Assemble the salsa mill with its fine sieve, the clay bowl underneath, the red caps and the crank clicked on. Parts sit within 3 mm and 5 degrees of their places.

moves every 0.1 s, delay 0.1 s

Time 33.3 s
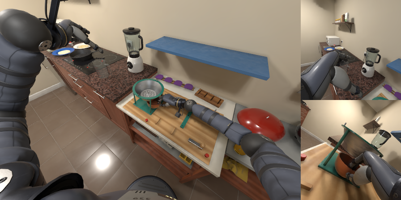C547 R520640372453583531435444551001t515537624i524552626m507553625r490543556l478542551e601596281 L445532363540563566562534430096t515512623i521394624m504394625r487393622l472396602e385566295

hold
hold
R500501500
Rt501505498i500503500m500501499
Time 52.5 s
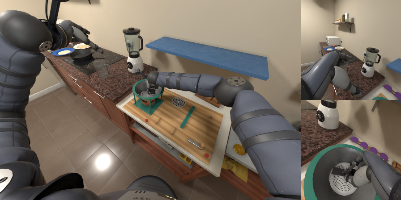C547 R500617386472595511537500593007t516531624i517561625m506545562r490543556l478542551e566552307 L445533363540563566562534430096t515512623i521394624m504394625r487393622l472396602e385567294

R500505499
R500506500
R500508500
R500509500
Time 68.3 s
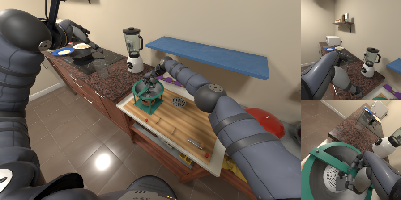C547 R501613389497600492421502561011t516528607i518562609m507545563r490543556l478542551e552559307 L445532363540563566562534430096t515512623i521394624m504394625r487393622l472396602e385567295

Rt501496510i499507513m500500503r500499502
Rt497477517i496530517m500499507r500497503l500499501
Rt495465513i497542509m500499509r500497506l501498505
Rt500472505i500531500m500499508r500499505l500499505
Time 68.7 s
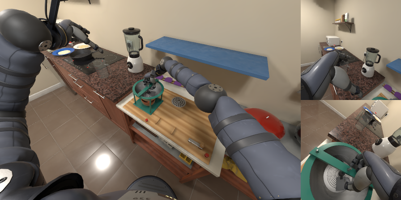C547 R501613389497600492421502561035t515514623i514583626m507544568r490541558l478541552e552559307 L445532363540563566562534430096t515512623i521394624m504394625r487393622l472396602e385567295

R500500499t502483499r500500504l500499504
Rt502492498i501504499
Rr500500502l500500502
Rr500500502l501500502
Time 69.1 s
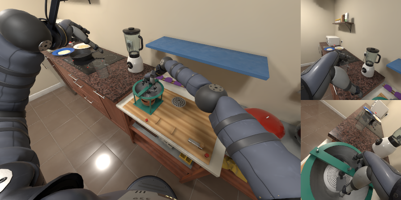C547 R501614389497600492421502561071t515489623i515605624m507543574r490540563l478539557e552559307 L445532363540563566562534430096t515512623i521394624m504394625r487393622l472396602e385567295

Rr500500502
Rr500500502l501500501
Rl500500501
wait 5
R500498500t500504502i500498501
R500490501t500513502i500485502
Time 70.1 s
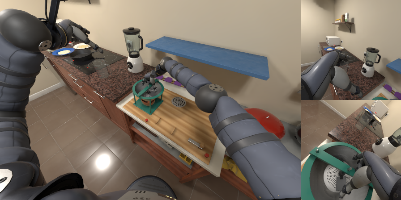C547 R501614389497600492421502561071t515488623i515606624m507543574r490540566l478539559e552559307 L445532363540563566562534430096t515512623i521394624m504394625r487393622l472396602e385567295

R501480500500501500500t500514501i500483502
R501474494500503501500t500511500i500487500
R501473487499506502500t500509499i500490499
R503475480499508504500t500511500i500489500e547479498
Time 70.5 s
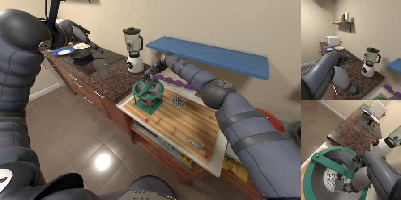C547 R501605388496600492423502563047t515504625i515588625m507543574r490540566l478539559e557555308 L445532363540563566562534430096t515512623i521394624m504394625r487393622l472396602e385566295

R506478472498510505500t500513500i500488500e551475494
R508481466498512506500t500512500i500488500e552475490
R512482459497513506500t500509500i500495500
R518481455497515507500t500499500
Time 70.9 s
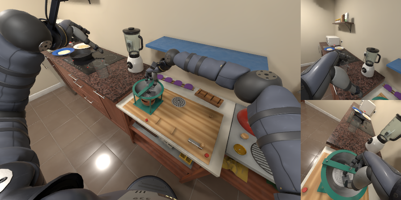C547 R503596376488599492434498575025t515518625i515573625m507543574r490540566l478539559e578545305 L444532363540563566562534430096t515512623i521394624m504394625r487393622l472396602e385567295

R523487451497516508500t501504499i501492499m500500499r500500499
R526492450497517508500t500503500i500498500m500501500r501500500
R527502451496517508500t500508499i500493499m500500499r500500499
R526512453496516507500t499500500i499502500m500500501r500500501
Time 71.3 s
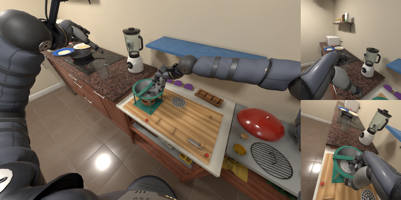C547 R513591356475596493454494589019t515522624i516569625m507544574r490540566l478539559e600534295 L445532363540563566562534430096t515512623i521394624m504394625r487393622l472396602e385567295

R519527459497516507500t500499500
R510540468497517507500t500499501
R499548480496517508500e508541501
R490551491497517508500e497550509
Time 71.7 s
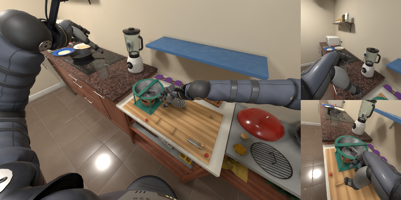C547 R519604340463593497478494597019t515523625i515570625m507543575r490540566l478539559e614539286 L444532363540563566562534430096t515512623i521394624m504394625r487393622l472396602e385567295

R482552499498516508500e486554513
R478551504498516508500
R477546507498516507500
R478541508498515506500e473546509
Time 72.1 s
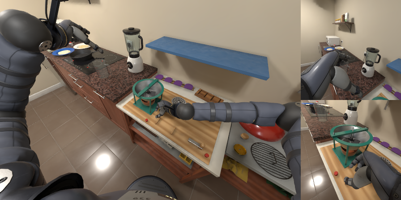C547 R511625340452588503502497600018t515524625i515570625m507543575r490540567l478539559e610561290 L445532363540563566562534430096t515512623i521394624m504394625r487393622l472396602e385567295

R482532507499512505500e477534506
R486523505499509504500
R492512503
R497504501500502501500
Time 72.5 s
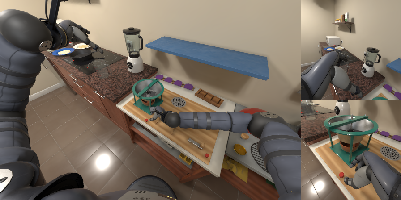C547 R504638343447585509518500598018t515524625i515570625m507543575r490540567l478539559e601577292 L445532363540563566562534430096t515512623i521394624m504394625r487393622l472396602e385567295

hold
hold
R496507501
R492516502500500499500
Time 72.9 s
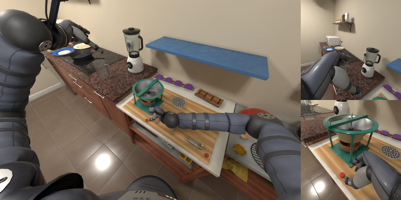C547 R504638343447584510519500598018t515524625i515570625m507543575r490540567l478539559e600578292 L445532363540563566562534430096t515512623i521394624m504394625r487393622l472396602e385567295

R489520502
R490519503501500499500
R491516502e488508503
R493512501e490505503
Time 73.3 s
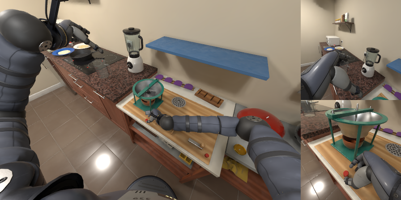C547 R499647344448585510519500598018t515524625i515570625m507543575r490540567l478539559e595584293 L445532363540563566562534430096t515512623i521394624m504394625r487393622l472396602e385567295

R495506501e494503501
Re498502500
hold
hold
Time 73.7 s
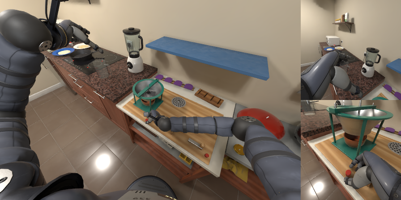C547 R498649345448585511519499598018t515524625i515570625m507543575r490540567l478539559e592585294 L445532363540563566562534430096t515512623i521394624m504394625r487393622l472396602e385566295

Rt500506499i500497500
Rt500507499i500496500
Rt500506500
Rt500504500i500496500
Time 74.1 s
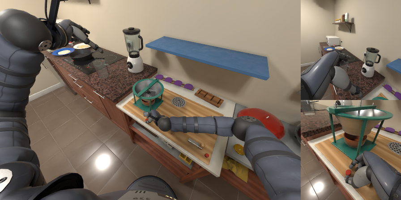C547 R498649345448585511519499598011t515529624i515567625m507543575r490540567l478539559e592585294 L445532363540563566562534430096t515512623i521394624m504394625r487393622l472396602e385566295

Rt500503500i500496500
Rt500504500i500496500
Rt500504500i500496500
Rt500502499i500498499r500500499
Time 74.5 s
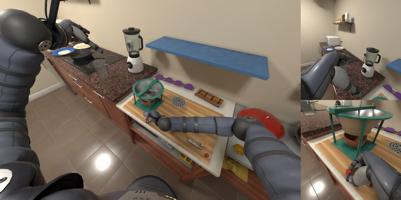C547 R498649345448585511519499598006t515532625i515564625m507543575r490540567l478539559e592585294 L445532363540563566562534430096t515512623i521394624m504394625r487393622l472396602e385566295

Rt500506498i501493498m500500498r500500498l501500499
Rt501512496i502488496m500500497r500500497l501500497
Rt501513496i502487496m500500497r500500497
Rt501514496m500500497r500500497l501500497
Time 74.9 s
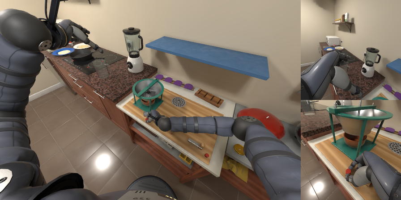C547 R498649345448585511519499598005t515533624i515562625m507543572r490540564l479539557e592585294 L445532363540563566562534430096t515512623i521394624m504394625r487393622l472396602e385567295

Rm500500497r500500497
Rm500500497r500500497l500500498
Rm500500497r500500497l500500498
R500499500
R500494500m500500497r500501497l500501498
R501487500
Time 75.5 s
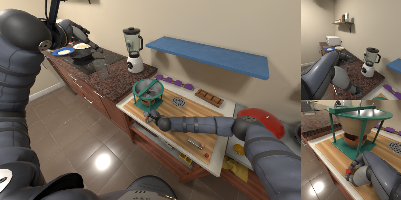C547 R498649344448585511519499598004t515534624i515562625m507544568r490540559l479539554e592585294 L445532363540563566562534430096t515512623i521394624m504394625r487393622l472396602e385566295

R501478499m500500497l500501498
R503470499500501500500r499501499l500501499
R505460498500504500500e508477505
R508453498500506500500m499501498r500501499l500501499e507472506
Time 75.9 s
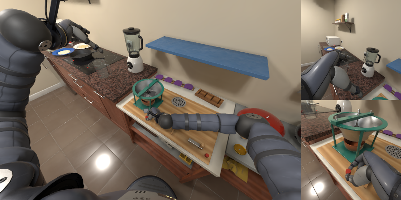C547 R498640344448585511520499598004t515534624i515562625m507544564r490541557l479541552e594581294 L445532363540563566562534430096t515512623i521394624m504394625r487393622l472396602e385566295

R510449501500507500500e507471505
R511450505499508500500e507472504
R511451511499508500500r499501499e505472504
R512453518500507500500e501473504
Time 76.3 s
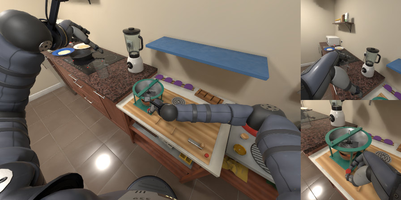C547 R502620345450585516530499595005t515534624i515562625m506545562r490542556l478542551e598569297 L445532363540563566562534430096t515512623i521394624m504394625r487393622l472396602e385567295

R512459528500507499500e500475504
R513466536500508499500e495479505
R512475542500508500500e493486505
R511484547500507500500e489492506
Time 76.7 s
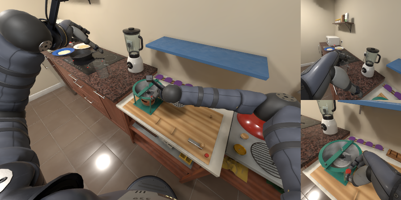C547 R508602356452585522540499591005t515534624i515562625m506545562r489543556l478542551e597559298 L444532363540563566562534430096t515512623i521394624m504394625r487393622l472396602e385567295

R511494550500507500500e484495508
R511500551501508500500e482499508
R511505551501508500500e478503509
R510507550501508500500e475504509
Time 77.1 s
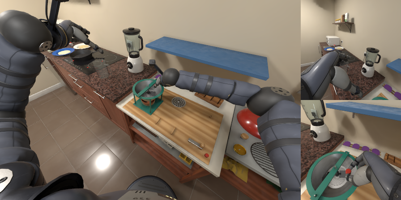C547 R512598377455585526550500587005t515534624i515562625m506545562r489543556l478542551e591556301 L445533363540563566562534430096t515512623i521394624m504394625r487393622l472396602e385567295

R511510546501507500500e475506508
R511510540501506500500e476505507
R510507531500505500500e478505506
R507505521500504500500e483504504
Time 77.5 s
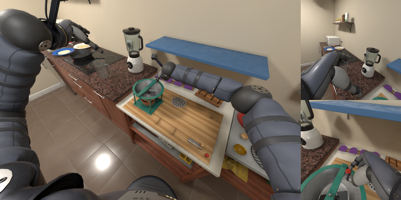C547 R517601397457585531558500581005t515534624i515562625m506545562r489543556l478542551e581558305 L445532363540563566562534430096t515512623i521394624m504394625r487393622l472396602e385567295

R504503511
R501501503501501499500
hold
R500500499
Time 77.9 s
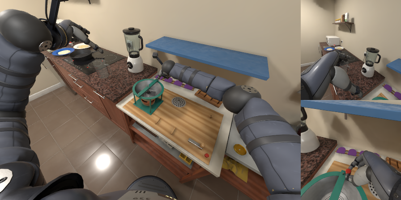C547 R519602403459585532561500579005t515534624i515562625m506545562r489543556l478542551e576559306 L445532363540563566562534430096t515512623i521394624m504394625r487393622l472396602e385567295

R500501500
R495502504500500502500
R491503506499500503500
R491504506
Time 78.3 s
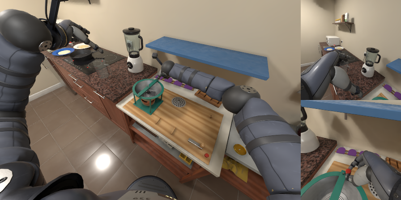C547 R518603404458585533561500579005t515534624i515562625m506545562r489543556l478542551e575559306 L445532363540563566562534430096t515512623i521394624m504394625r487393622l472396602e385567295

R494505504499500501500
R496505502
R499504501
R501506500
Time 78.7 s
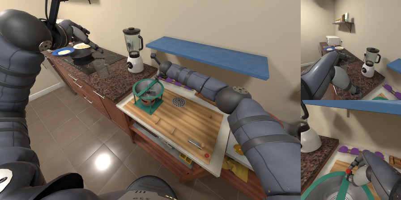C547 R515605406456584531561502579005t515534624i515562625m506545562r489543556l478542551e571560307 L445532363540563566562534430096t515512623i521394624m504394625r487393622l472396602e385567295

R501507500
R500505500
R500503500
hold
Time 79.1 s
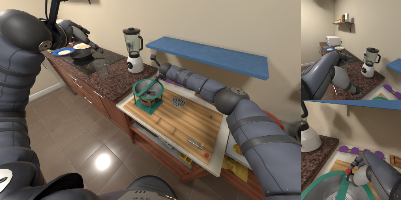C547 R515607406456584532561502579005t515534624i515562625m506545562r489543556l478542551e570562307 L445532363540563566562534430096t515512623i521394624m504394625r487393622l472396602e385567295

hold
Rt501507498i501494498
Rt499500500i500499500
Rt500498500i500501500
Rt500498500i500503500
Rt500497500i500504500
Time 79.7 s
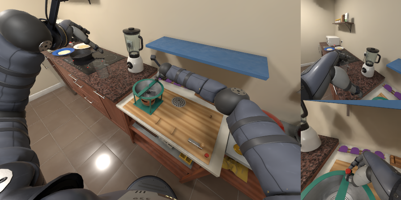C547 R515607406456584531561502579008t515531624i515563625m506545562r489543556l478542551e570562307 L445532363540563566562534430096t515512623i521394624m504394625r487393622l472396602e385567295

Rt500492500i500507500m500500502r500499502l500499501
Rt500490500i500504501m500499507r500498506l501498505
Rt499491500i499503501m500499509r500499504l500499504
Rt499494500i500501500m500499507r500500503l501498504
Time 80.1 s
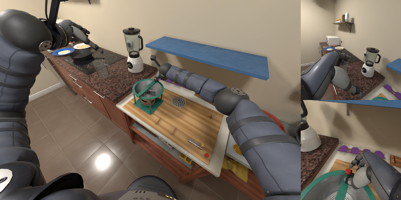C547 R515607406456584531561502579018t516524624i515570625m506544567r490541560l478540554e570562307 L445532363540563566562534430096t515512623i521394624m504394625r487393622l472396602e385567295

Rm500499504r500499505l501499504
R501495499m500500502l501499504
R503487498t499499500m500501502
R508481493t500502500r500500502
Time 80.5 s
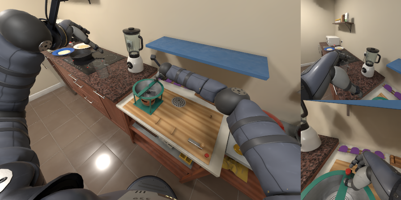C547 R515606405456584531561502579022t515520624i515570625m506543573r490540565l479539559e571562306 L445532363540563566562534430096t515512623i521394624m504394625r487393622l472396602e385567295

R514482486500499500500t500503500l500500501
R521490476500497499500t500503500m500500501e537491493
R526501467499494498500
R529509460499493497500
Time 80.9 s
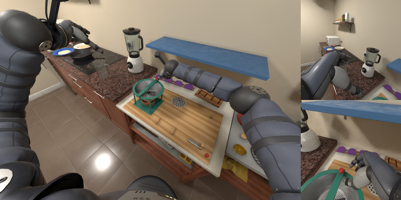C547 R522601398457585530559502581020t515522624i515570625m506543574r490540566l479539560e581558305 L445533363540563566562534430096t515512623i521394624m504394625r487393622l472396602e385567295

R529513458499493497500
R528513457498493497500e545503476
R528514457498493497500e542501474
R527514457499493497500e539502472
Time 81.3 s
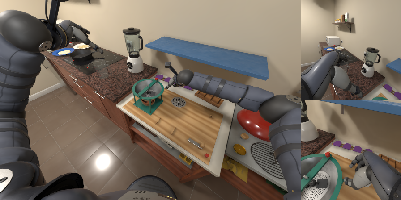C547 R534605380458587525551500586019t515523624i515570625m506543574r490540566l478539560e602559296 L444532363540563566562534430096t515512623i521394624m504394625r487393622l472396602e385567294

R527514457499494498500e538502469
R527514457498494498500
R527513457498493497500
R526514458499493497500
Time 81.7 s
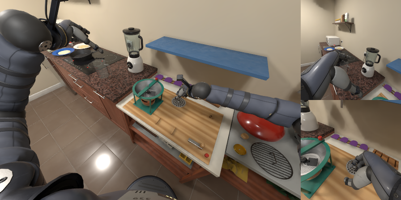C547 R546611361459589520543500590019t515523624i515570625m506543574r490540566l478539560e618560283 L444532363540563566562534430096t515512623i521394624m504394625r487393622l472396602e385567295

R526515458499493497500
R525514457498493497500e526498461
R525514457498493497500e524497459
R525515457499494498500e521497457
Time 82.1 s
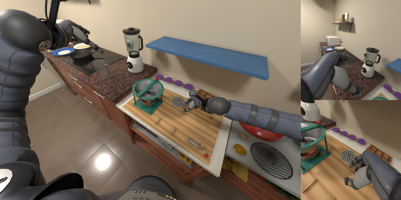C547 R557617343461591514534499594019t515523624i515570625m506543574r490540566l478539560e630561267 L445532363540563566562534430096t515512623i521394624m504394625r487393622l472396602e385567295

R525515457499494498500
R525514457499495498500
R524515457
R524516456
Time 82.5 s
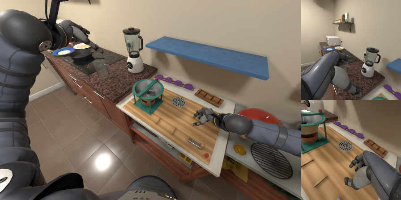C547 R568624324463592511526499596019t515523624i515570625m506543574r490540566l478539560e638560247 L445532363540563566562534430096t515512623i521394624m504394625r487393622l472396602e385567295

R523517456
R523517456500499500500
R522517456
R520517457
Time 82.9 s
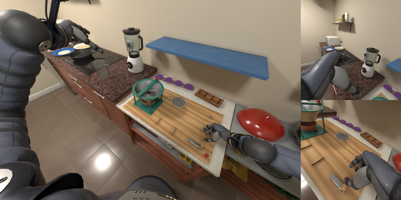C547 R578631305463592511526499597019t515523624i515570625m506543574r490540566l478539560e642558225 L445532363540563566562534430096t515512623i521394624m504394625r487393622l472396602e385567295

R517516460
R513514467
R509512476
R505508486
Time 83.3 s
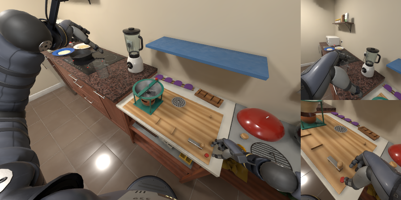C547 R585637290463592511525499597019t515523624i515570625m506543574r490540566l478539560e640552209 L445532363540563566562534430096t515512623i521394624m504394625r487393622l472396602e385567295

hold
R500501499
R500500500
hold
R498504501
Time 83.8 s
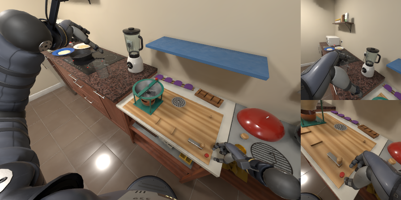C547 R585639287463592510525499597019t515523624i515570625m506543574r490540566l478539560e640551206 L445532363540563566562534430096t515512623i521394624m504394625r487393622l472396602e385567295

R495511502499500500500
R493516503
R493518502499501499500
R493517502
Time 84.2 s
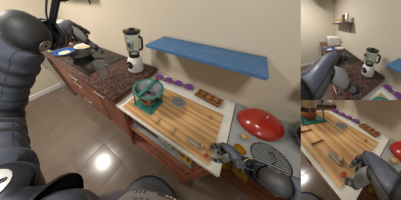C547 R584643288463592509525500597019t515523624i515570625m506543574r490540566l478539560e640554210 L445532363540563566562534430096t515512623i521394624m504394625r487393622l472396602e385567295

R494514501500500500500
R496510501
hold
hold
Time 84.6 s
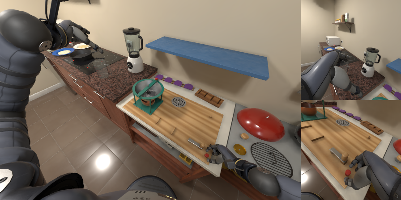C547 R581649288464593509526500597019t515523624i515570625m506543574r490540566l478539560e641557217 L445532363540563566562534430096t515512623i521394624m504394625r487393622l472396602e385567295

hold
Rt500504500i499496500
hold
Rt500504500i500496500
Rt500504500i500495500
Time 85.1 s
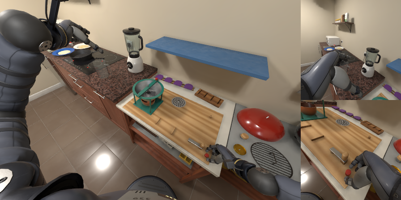C547 R581649289464593509526500597015t515526624i515568625m506543574r490540566l478539560e641558217 L445532363540563566562534430096t515512623i521394624m504394625r487393622l472396602e385567295

Rt500504500i500495500
Rt500504500i500495500
Rt500504500i501495500
Rt500504500i501495500
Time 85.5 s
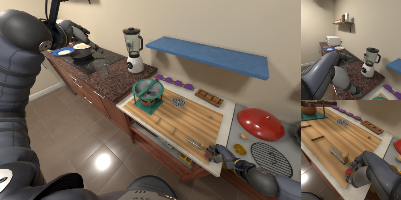C547 R581649289464593509526500597008t515530624i515563625m506543574r490540566l478539560e641558217 L445532363540563566562534430096t515512623i521394624m504394625r487393622l472396602e385567295

Rt500503499i500496499
Rt501508497i501491497m500500498r500501498l500501498
Rt501514495i502487495m500500497r500500497l501500497
Rm500500497l501501497
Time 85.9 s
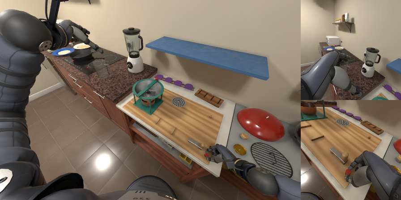C547 R581649289464593509526500597006t515531624i515560626m506544574r490540566l478539559e641558217 L445532363540563566562534430096t515512623i521394624m504394625r487393622l472396602e385567295

Rt501515496i502487496m500500497r500500497l501501497
Rt501514496m500500497r500500497
Ri502487495m500500497r500500497l500500498
Ri502486495m500500497r500500497l500500498
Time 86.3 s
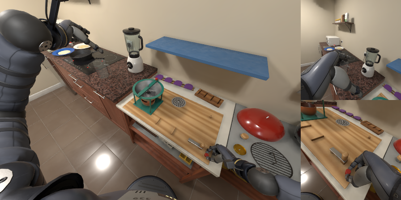C547 R581649289464593509526500597005t515532624i515560626m506544570r490540562l479540555e641558217 L445532363540563566562534430096t515512623i521394624m504394625r487393622l472396602e385567295

hold
R500497500m500500497r500501497l500501498
R500491500
R501483501m500500497l500501498
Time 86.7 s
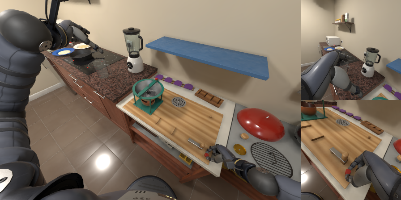C547 R581649289464593509526500597005t515532624i516560625m506544567r490540559l478541553e641557217 L445532363540563566562534430096t515512623i521394624m504394625r487393622l472396602e385567295

R502475504
R504468511m500501498r500501499
R507463521
R504461530
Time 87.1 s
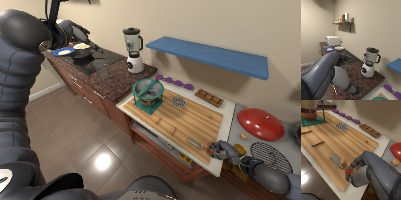C547 R582639291464593509526500597005t515532624i516560625m506544564r490541557l478541551e641554211 L445532363540563566562534430096t515512623i521394624m504394625r487393622l472396602e385567295

R496462535r500502499
R488465537
R481469538
R475473538e501506551
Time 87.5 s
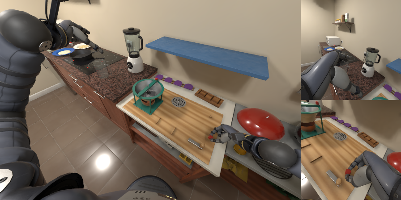C547 R581623305464593509526500597005t515532624i516560625m507545563r490543556l478541551e641554217 L445532363540563566562534430096t515512623i521394624m504394625r487393622l472396602e385567295

R470477538e498502557
R467480537
R464483535
R462485534
